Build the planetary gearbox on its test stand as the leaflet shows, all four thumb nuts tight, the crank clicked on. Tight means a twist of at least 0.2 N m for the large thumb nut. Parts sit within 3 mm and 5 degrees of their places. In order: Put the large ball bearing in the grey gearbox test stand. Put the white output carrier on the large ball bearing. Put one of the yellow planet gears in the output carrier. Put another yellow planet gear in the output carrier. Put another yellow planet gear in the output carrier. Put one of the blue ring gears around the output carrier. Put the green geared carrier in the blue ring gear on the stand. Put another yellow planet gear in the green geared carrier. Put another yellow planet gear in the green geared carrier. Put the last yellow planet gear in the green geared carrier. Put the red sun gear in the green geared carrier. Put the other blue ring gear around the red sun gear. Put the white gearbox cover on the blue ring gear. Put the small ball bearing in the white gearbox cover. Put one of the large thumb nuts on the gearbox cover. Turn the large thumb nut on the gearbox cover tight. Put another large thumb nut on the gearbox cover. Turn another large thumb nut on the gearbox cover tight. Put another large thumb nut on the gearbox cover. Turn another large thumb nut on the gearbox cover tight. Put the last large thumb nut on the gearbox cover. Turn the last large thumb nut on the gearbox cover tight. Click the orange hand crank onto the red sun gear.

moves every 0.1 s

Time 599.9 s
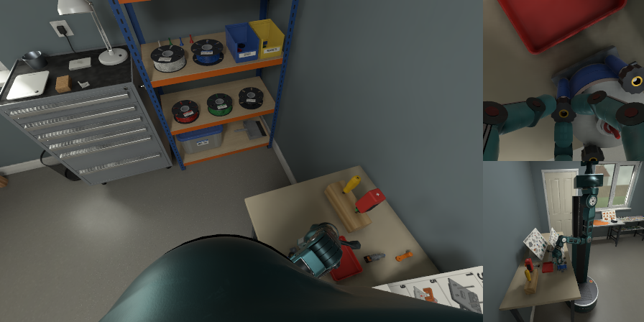C556 R562691293500600500435500424018t500483651i515509652m484509652e497647243

hold
hold
Rt500513494i483491490m518489490
Rt500501500i499500500m501500500
Rt500499500i501500500m499500500
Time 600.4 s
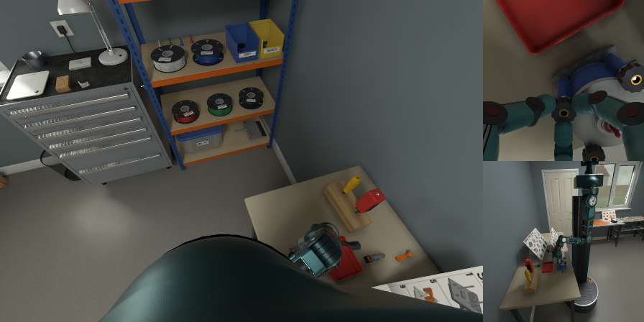C556 R562691293500600500434500425021t500482652i517510652m483510653e497647243

R500500500t500498500i501500500m499501500
Rt500498499i501500499m499501499
R500501500500501500500t500498499i501501499m498501499
Rt500497499i503502499m497502499
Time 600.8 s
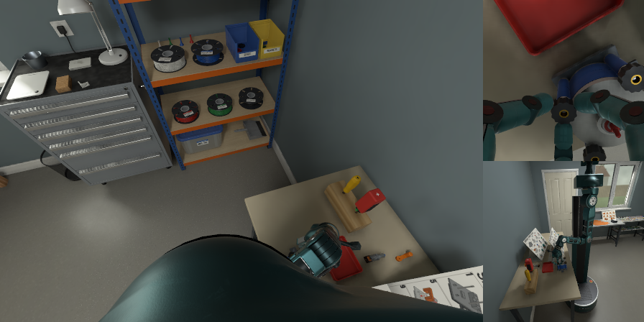C556 R562691293500600500433500425026t500479651i518510652m481511652e497647243

R499500500t500499500i502501500
Rt500498500i502501500
Rt500498501i502501501
R500497500
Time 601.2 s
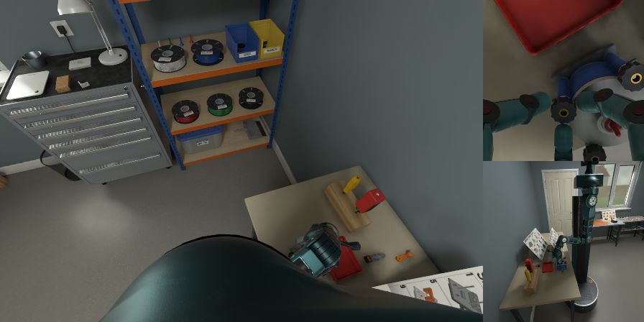C556 R561691293500600500433500426031t500477651i520512652m479512652e497647243

R500491500
R500485500t500499501
R500480500
R500482500
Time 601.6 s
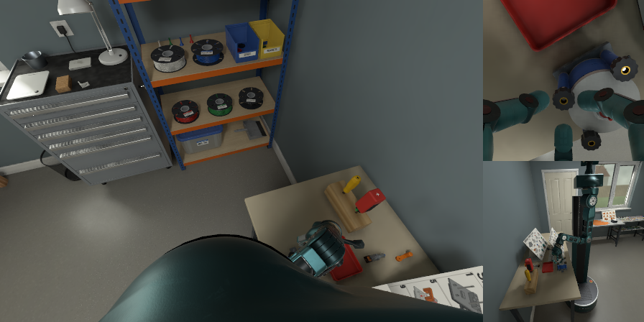C556 R562684293500600500433500426032t500475653i521512652m479512652e498647243

hold
R500498500
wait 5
R501501500
hold
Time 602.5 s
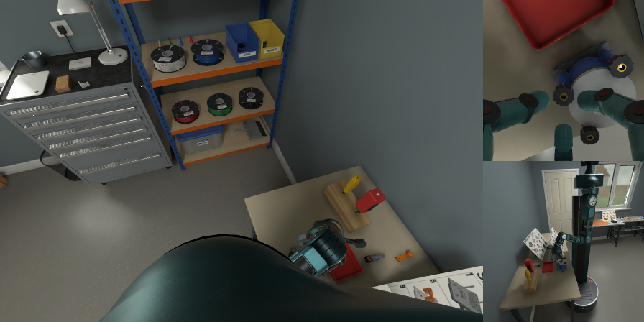C556 R562683293500600500433500426032t500475653i521512652m479512652e499647244

R500500500
hold
Rt500503500i498499500m501499500
R498499502499498499500t500504499i496498499m503498499
R496497504499495498500t500512495i486492493m514492494
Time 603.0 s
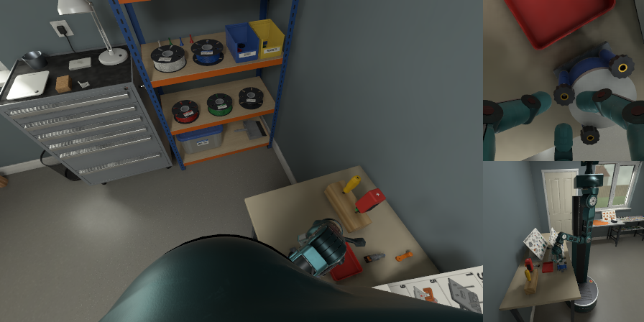C556 R561683293501600499435500424027t500479652i519511652m481511652e499647244

R493496506498491497500t500502500i498499500m502499500
R490495508498489496500t500507497i491495496m508495496
R488493510497486495500t500495503i506503504m495503504
R486492511496484494500m496502503
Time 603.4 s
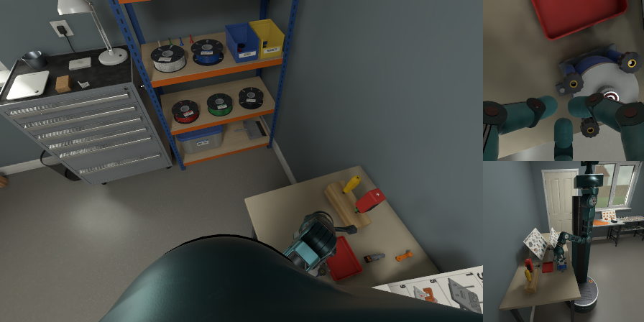C556 R558681296507600497447501415013t500484650i512507649m487507649e498647243

R485491511496482494500
R485491512497482494500
R485491512497483494500
R485491511497483494500
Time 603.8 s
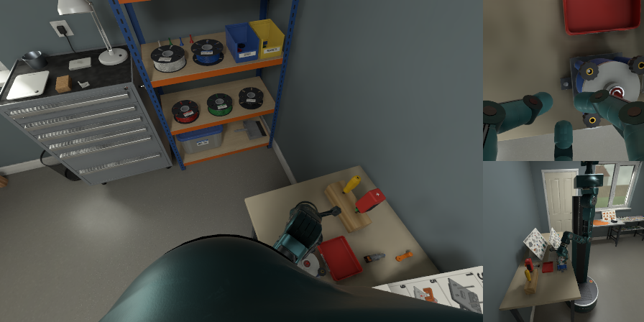C556 R551676301519598494473500404025t500479653i518510653m482510653e497647242

R485491511497482493500
R485492511496483493500
R485492511496483493500
R486491511497483493500
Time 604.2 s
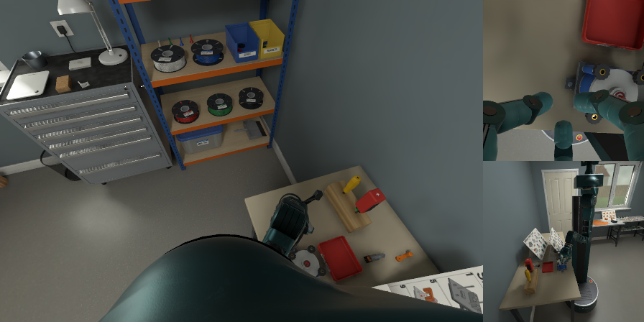C556 R545673306531595495498496400025t500479653i518510653m482510653e497647241

R485491510497483494500
R485491510497483493500
R485491510497483493500
R485492510497483493500
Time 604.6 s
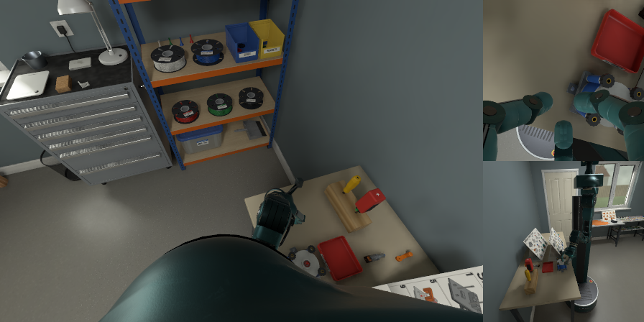C556 R540669310540592499519491402025t500479653i518510653m482510653e498647240

R485492510497483493500
R485492510497483492500
R485491510497483492500
R485491509497483492500
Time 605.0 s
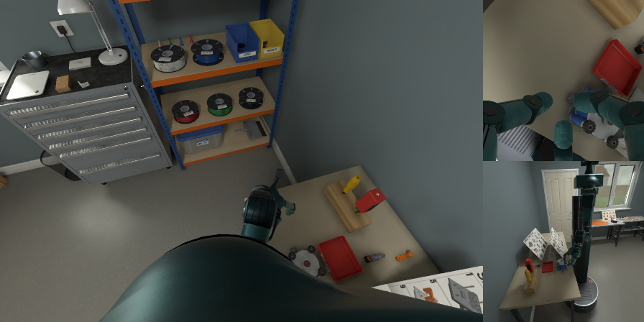C556 R533665315551586508544482412025t500479653i518510653m482510653e498647240

R485492509497483492500
R485492509498484492500
R485491509498484491500
R485491508497484491500
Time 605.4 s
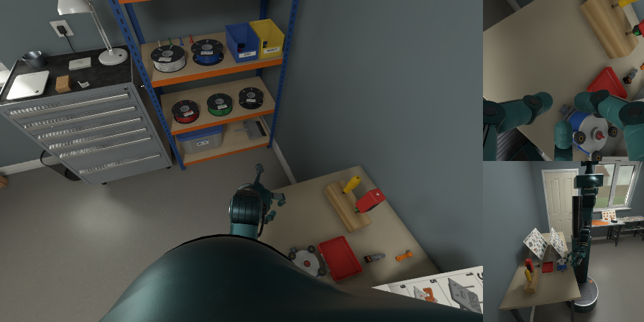C556 R527661319559579518560472425025t500479653i518510653m482510653e499647240

R485492509497484491500
R485492509498484491500
R484492509498483491500
R484492508498483491500
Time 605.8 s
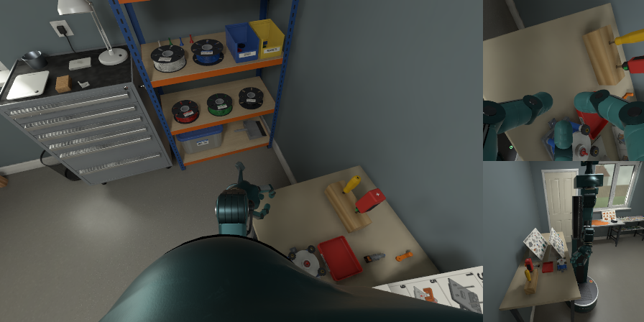C556 R520657323563571530572461443025t500479653i518510653m482510653e500647241

R484491508498484490500
R485492507499485491500
R491495505499491495500
R497498502499497498500
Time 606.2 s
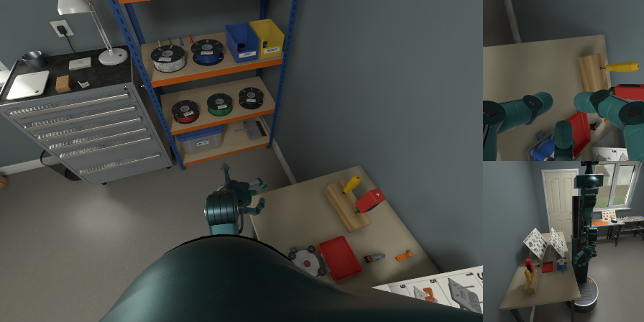C556 R515655325564565540576452456025t500479653i518510653m482510653e500647241

hold
hold
R494497503500493496500
R487494506499487492500
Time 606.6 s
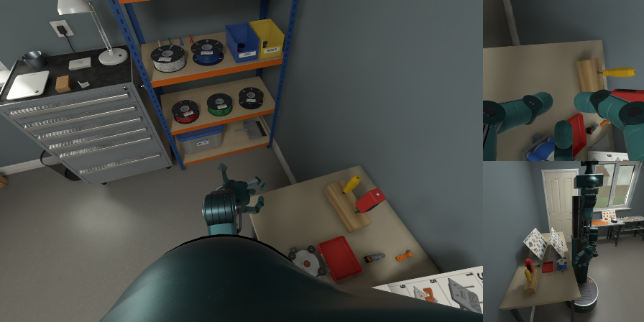C556 R514654326564563544577449461025t500479653i518510653m482510653e500647242

R483492507499484490500
R483491507499484490500
R483491507498484489500
R484492507499484489500
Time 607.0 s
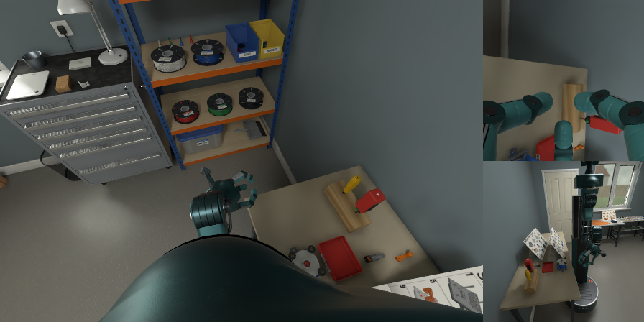C556 R507650329562555556575438478025t500479653i518510653m482510653e500647243

R483492507499485489500
R483492507499485489500
R482492507499484489500
R483492507499484489500
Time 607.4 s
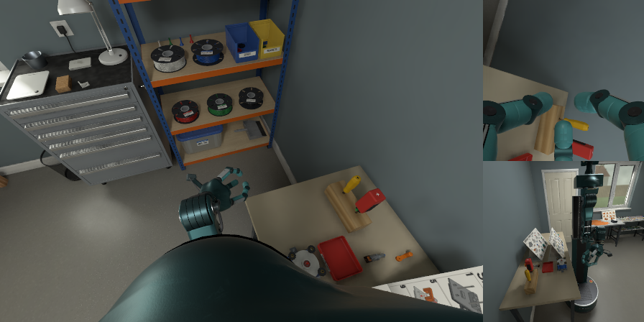C556 R500647333556546569567426495025t500479653i518510653m482510653e500647244

R482491507500485489500
R483491507500485489500
R482492506500485489500
R482492506500485489500
